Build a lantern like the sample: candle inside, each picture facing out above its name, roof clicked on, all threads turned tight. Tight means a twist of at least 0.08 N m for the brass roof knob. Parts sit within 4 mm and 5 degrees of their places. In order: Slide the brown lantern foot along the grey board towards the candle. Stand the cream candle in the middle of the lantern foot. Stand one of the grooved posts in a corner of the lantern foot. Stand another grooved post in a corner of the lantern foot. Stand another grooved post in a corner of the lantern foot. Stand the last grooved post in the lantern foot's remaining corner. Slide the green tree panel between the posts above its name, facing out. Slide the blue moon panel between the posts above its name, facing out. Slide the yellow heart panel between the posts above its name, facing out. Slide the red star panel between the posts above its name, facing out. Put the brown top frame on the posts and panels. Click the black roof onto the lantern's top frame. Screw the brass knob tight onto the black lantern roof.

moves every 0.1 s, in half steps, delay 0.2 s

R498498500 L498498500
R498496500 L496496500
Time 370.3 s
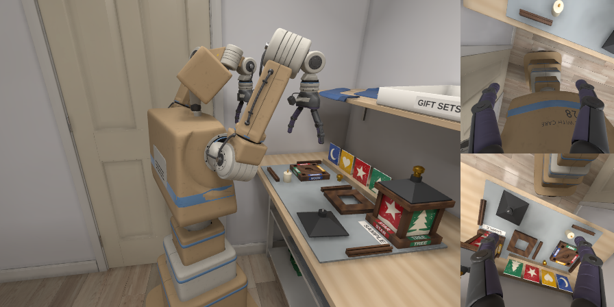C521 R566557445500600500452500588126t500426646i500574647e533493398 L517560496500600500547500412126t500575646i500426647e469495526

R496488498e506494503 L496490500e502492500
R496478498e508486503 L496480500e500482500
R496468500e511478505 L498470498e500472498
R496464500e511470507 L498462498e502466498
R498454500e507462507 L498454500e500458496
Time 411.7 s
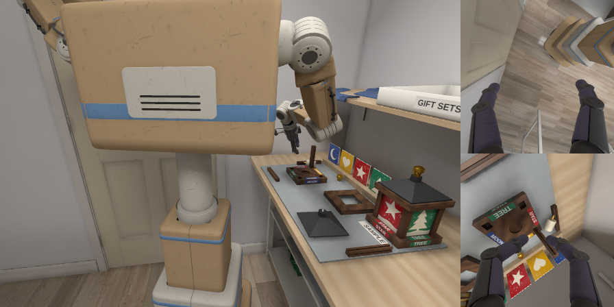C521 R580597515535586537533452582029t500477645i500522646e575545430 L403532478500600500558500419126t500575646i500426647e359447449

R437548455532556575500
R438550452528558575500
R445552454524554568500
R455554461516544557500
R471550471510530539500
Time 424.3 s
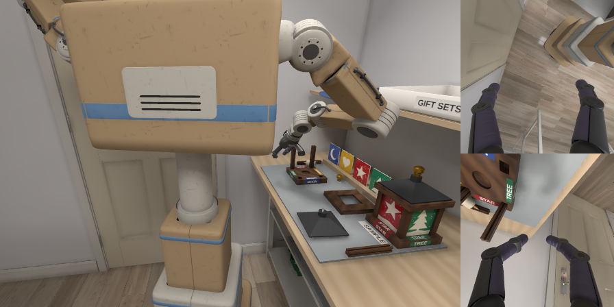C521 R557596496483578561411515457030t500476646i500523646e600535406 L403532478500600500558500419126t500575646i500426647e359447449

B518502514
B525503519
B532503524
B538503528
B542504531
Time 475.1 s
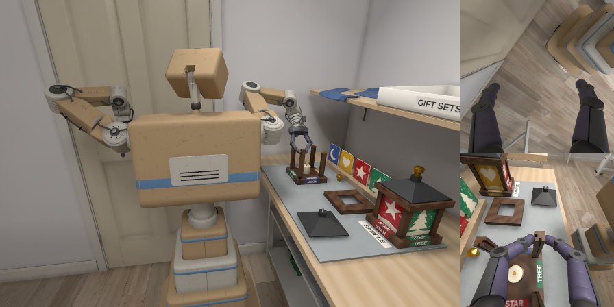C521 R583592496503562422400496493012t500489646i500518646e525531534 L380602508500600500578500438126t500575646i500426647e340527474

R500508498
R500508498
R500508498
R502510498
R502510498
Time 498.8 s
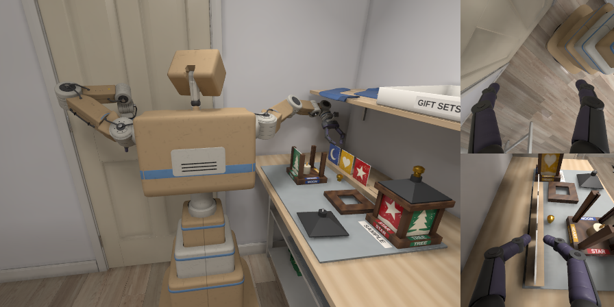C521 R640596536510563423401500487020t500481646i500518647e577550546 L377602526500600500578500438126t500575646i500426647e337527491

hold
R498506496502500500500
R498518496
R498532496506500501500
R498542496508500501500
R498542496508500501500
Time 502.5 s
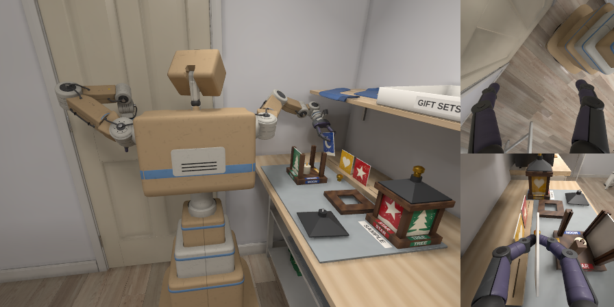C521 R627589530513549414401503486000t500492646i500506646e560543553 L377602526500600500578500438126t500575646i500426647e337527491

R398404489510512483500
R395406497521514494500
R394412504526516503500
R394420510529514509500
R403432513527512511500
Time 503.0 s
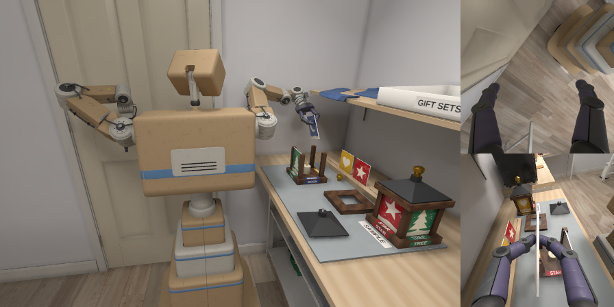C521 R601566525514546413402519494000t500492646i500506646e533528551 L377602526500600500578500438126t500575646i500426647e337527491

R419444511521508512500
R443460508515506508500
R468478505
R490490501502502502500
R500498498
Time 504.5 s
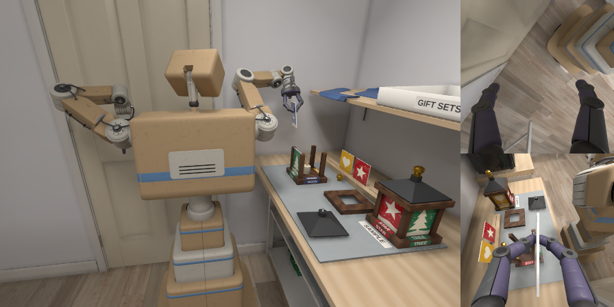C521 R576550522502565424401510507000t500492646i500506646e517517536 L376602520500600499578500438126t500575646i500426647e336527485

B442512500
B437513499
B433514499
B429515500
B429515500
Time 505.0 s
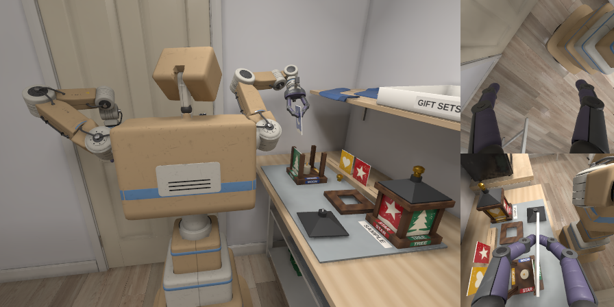C521 R574550494502565424401510507000t500492646i500506646e514517508 L374602492500600500578500438126t500575646i500426647e334527457

B428515500
B429515500
B432515500
B437514500
B441513500
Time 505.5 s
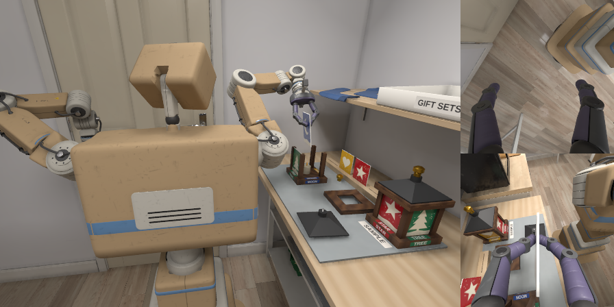C521 R571550452502566424401510507000t500492646i500506646e512517470 L371602450500600500578500438126t500575646i500426647e331527420

B448511500
B456509500
B463508500
B472506500
B482504499
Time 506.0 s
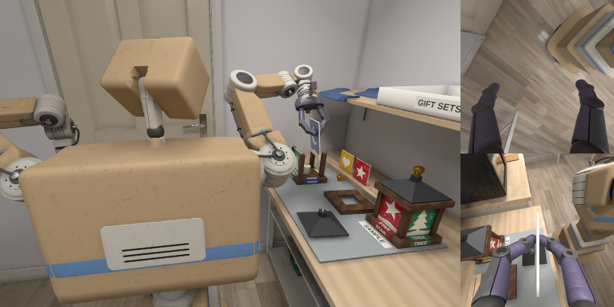C521 R568550425502565424401511507000t500492646i500506646e509517441 L369602423500600500578500438126t500575646i500426647e329527391

B491502500
hold
hold
hold
hold
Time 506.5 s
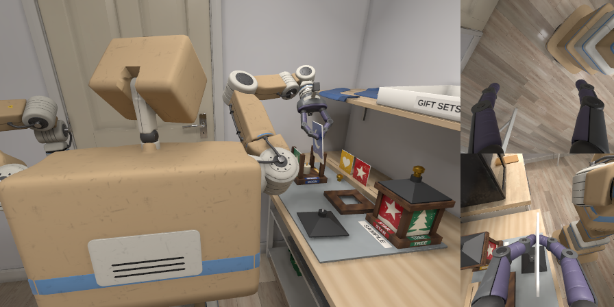C521 R568550418502565424401510507000t500492646i500506646e508517432 L368602416500600500578499438126t500575646i500426647e328527382

R513502507501488506500
R527508525500472514500
R548516549499448526500
R562522570500428534500
R568524591502416534500
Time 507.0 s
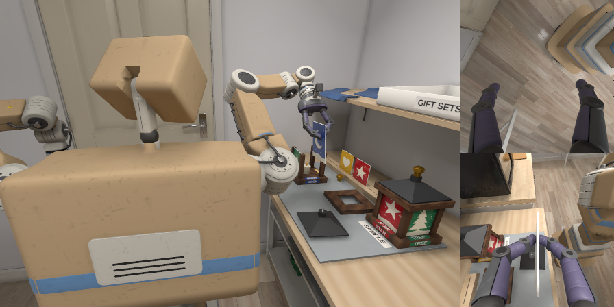C521 R571551422507565425400504494000t500492646i500506646e510517432 L368602416500600500578500438126t500575646i500426647e328527382

R566522605503412530500
R557518616504410522500
R548516622506410513500
R540514624508416503500
R534514629512418499500
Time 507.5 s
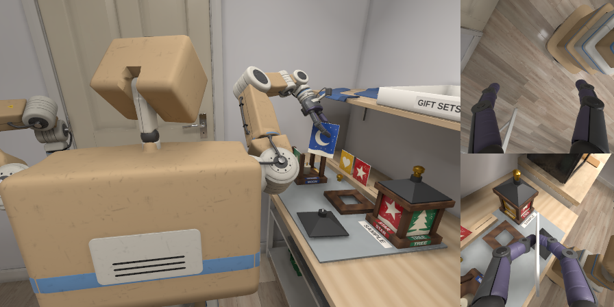C521 R588557448540571442432480429000t500492646i500506646e518515433 L368602416500600500578500438126t500575646i500426647e328527382

R530516625515426494500
R528518626519430492500
R523526614519440492500
R517534599519450492500
R514542571515466494500
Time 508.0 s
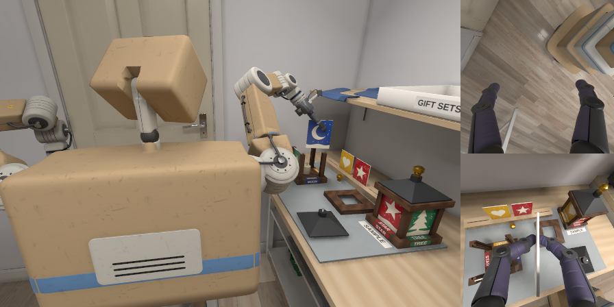C521 R596562482567573486490490401000t500492646i500506646e519515433 L368602416500600500578500438126t500575646i500426647e328527382

R509542543512478497500
R506532517
R500520504
hold
hold
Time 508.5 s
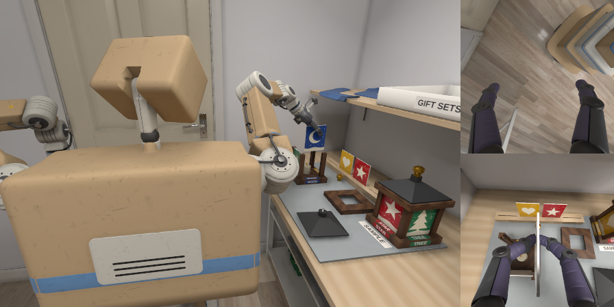C521 R599572496570571508512499401000t500492646i500506646e520518436 L368602416500600500578500438126t500575646i500426647e328527382

R502498496
hold
hold
R502498498500500502500
R502500498498502502500
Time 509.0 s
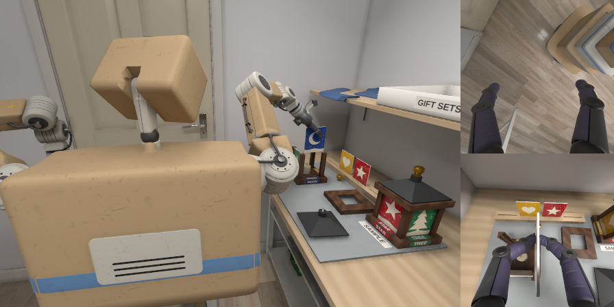C521 R599573496570571508512500401000t500492646i500506646e520518436 L368602416500600500578500438126t500575646i500426647e328527382

R504502498496504502500
R504504498496504502500
R504506498
R502510496
R500510496
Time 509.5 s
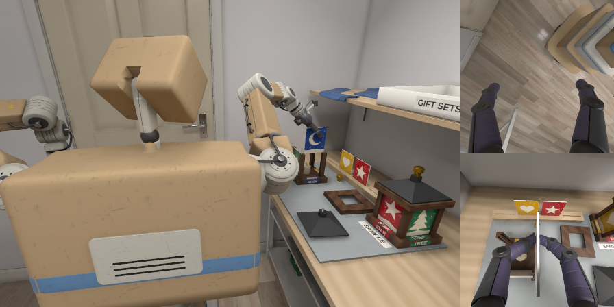C521 R599574496569572505510498401000t500492646i500506646e522520437 L368602416500600500578500438126t500575646i500426647e328527382

R500510498498500500500
R500508498
R502506498
R502502496
hold
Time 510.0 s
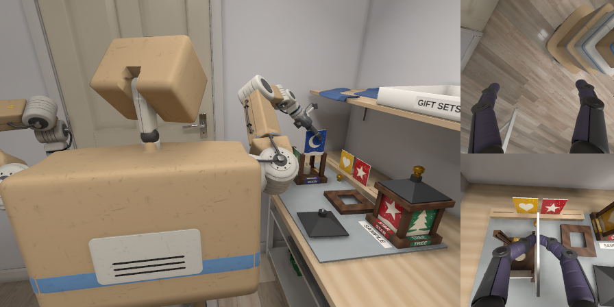C521 R599577496569572504510497401000t500492646i500506646e522521438 L368602416500600500578500438126t500575646i500426647e328527382

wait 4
R502498498
hold
hold
hold
R502506496
R502516496
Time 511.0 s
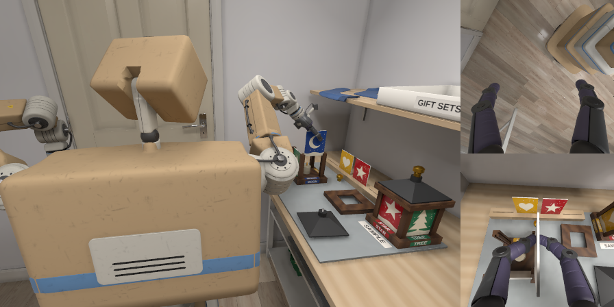C521 R599578496569572504510497401000t500492646i500506646e522521438 L368602416500600500578500438126t500575646i500426647e328527382

R500530498e493522513
R500542500
R500550498
R500554496
R500554496
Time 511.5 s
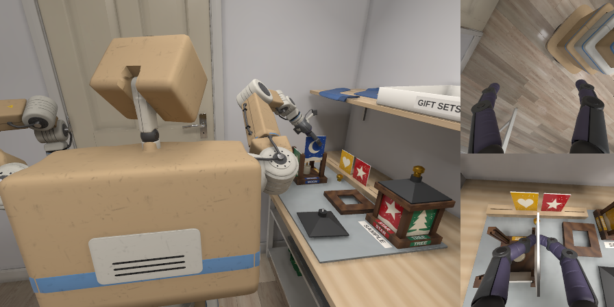C521 R600585496569572504510497401000t500492646i500506646e521524440 L368602416500600500578500438126t500575646i500426647e328527382

R500552498e496536515
R500552498
R500548498
R500536498
R500524498e497524508
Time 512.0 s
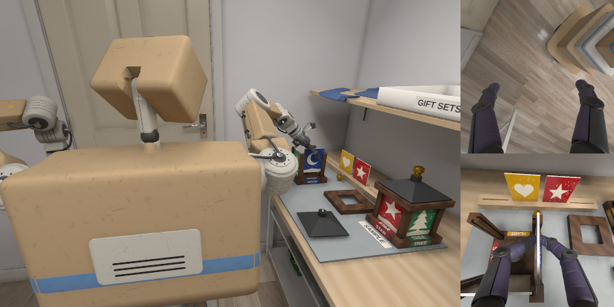C521 R599598496569572504510497401000t500492646i500506646e520532443 L368602416500600500578500438126t500575646i500426647e328527382

R500510498
hold
hold
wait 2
R500502496
R500506498
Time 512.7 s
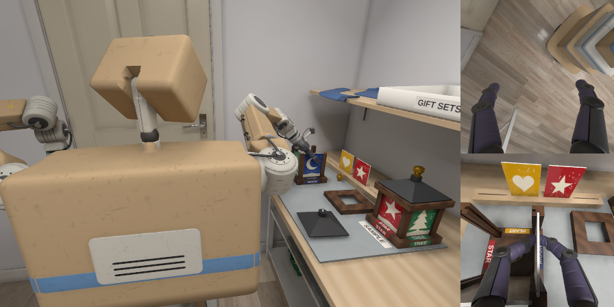C521 R599604496569572504510497401000t500492646i500506646e519536445 L368602416500600500578500438126t500575646i500426647e328527382

R500508498
hold
R502498498
R502498498
hold
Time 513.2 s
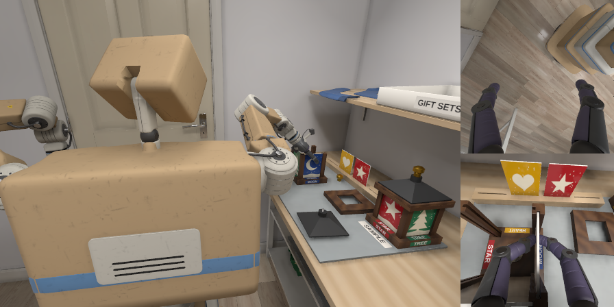C521 R599605496569572505510497401000t500492646i500506646e519536445 L368602416500600500578500438126t500575646i500426647e328527382

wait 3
Rt500514493i500477487
Rt500507497i500488495
R502498496t500499500i500501500
Rt500498500i500502500
Rt500496500i500504500
Rt500490500i500511500
Rt500490500i500511500
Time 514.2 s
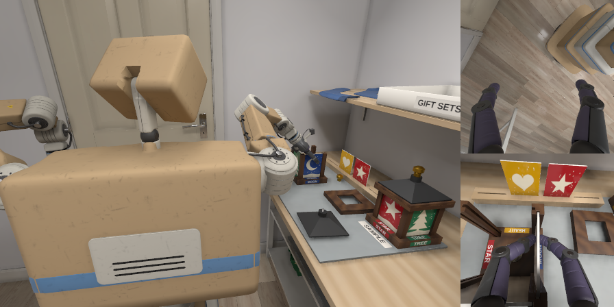C521 R599605496569572504510497401001t500490646i500508647e519536445 L368602416500600500578500438126t500575646i500426647e328527382

R500498498t500495500i500507500
hold
Rt500501500
hold
hold
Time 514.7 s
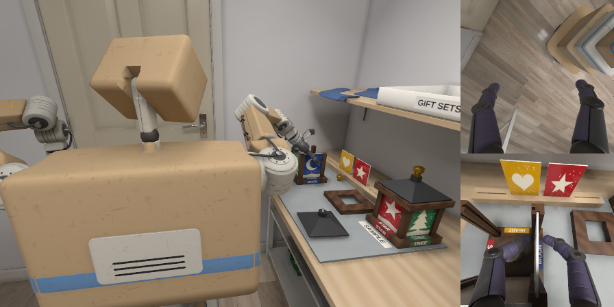C521 R599605496569572504510497401020t500480646i500518647e519536445 L368602416500600500578500438126t500575646i500426647e328527382

R502486498
R502472498
R500454498
R497438494500502500500
R494424485500508502500
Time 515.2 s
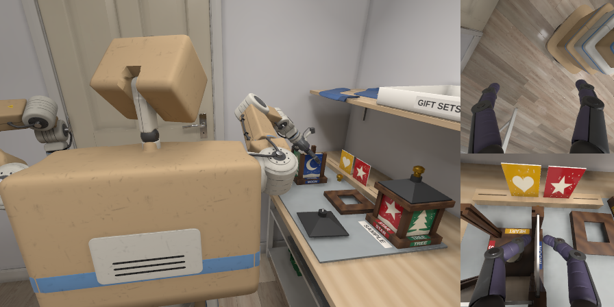C521 R599603496569572504510497401020t500481646i500518647e519535444 L368602416500600500578500438126t500575646i500426647e328527382

R487416471498518502500
R470424445492536503500
R455438420486552504500
R441460402482564498500
R432480395477572490500
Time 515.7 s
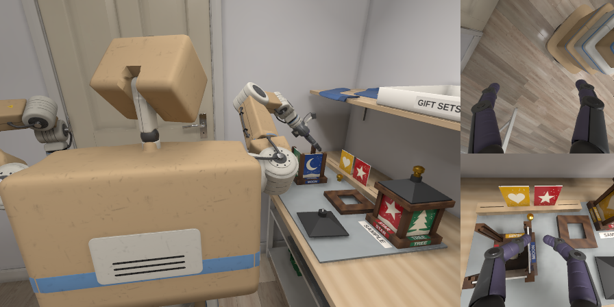C521 R597587492568573498501496400020t500481646i500518647e517526440 L368602416500600500578500438126t500575646i500426647e328527382

R426494395476572481500
R431502407475564475500
R446504429479546478500
R465502454486530483500
R483502476493516489500
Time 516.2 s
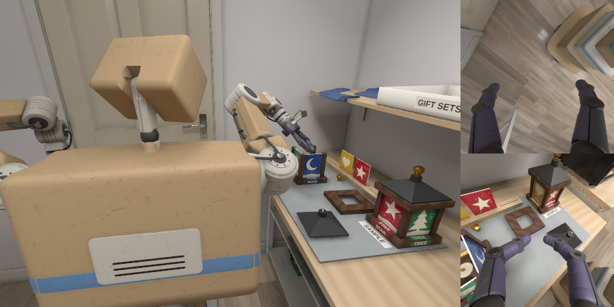C521 R579579464558561446442484420020t500481646i500518647e510528440 L368602416500600500578500438126t500575646i500426647e328527382

R495500489
hold
hold
R502500498
hold
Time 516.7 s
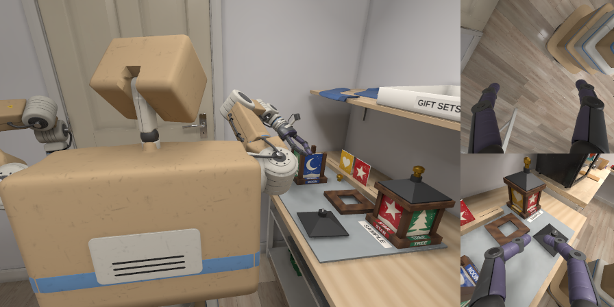C521 R574580458555552435431485430020t500481646i500518647e507532440 L368602416500600500578500438126t500575646i500426647e328527382

R504500498
R504500498
hold
R502500498
hold
hold
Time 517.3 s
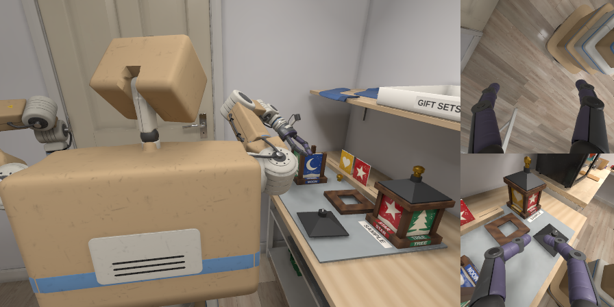C521 R574580458555552434431484430020t500481646i500518647e507532441 L368602416500600500578500438126t500575646i500426647e328527382

B501499500
B505497500
B511494500
B518490500
B524487500
B529484500
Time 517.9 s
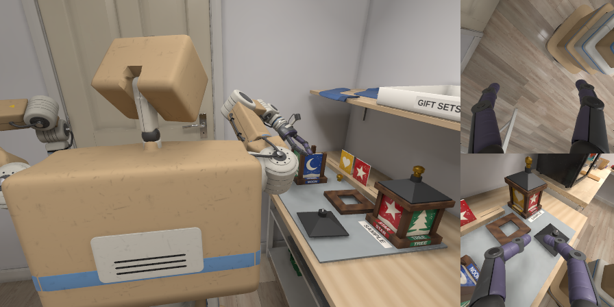C521 R575580459555552435431485430020t500481646i500518647e508532443 L369602417500600500578500438126t500575646i500426647e329527384

B534481500
B538478500
B542477499
B544476499
B546475500
